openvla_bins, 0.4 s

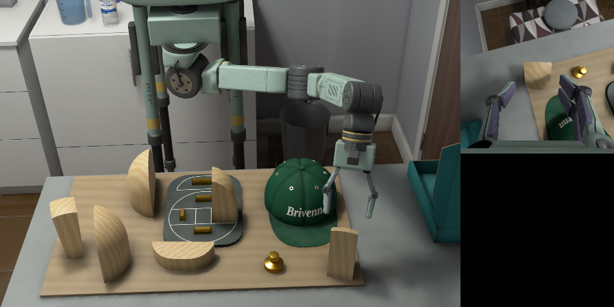R 261 121 1368, -8 98 18, -96 -13 23, 79. Base. Camera 1898, -4 -80 -60

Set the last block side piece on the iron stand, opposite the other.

126 141 130 127 129 130 168 128 128 128
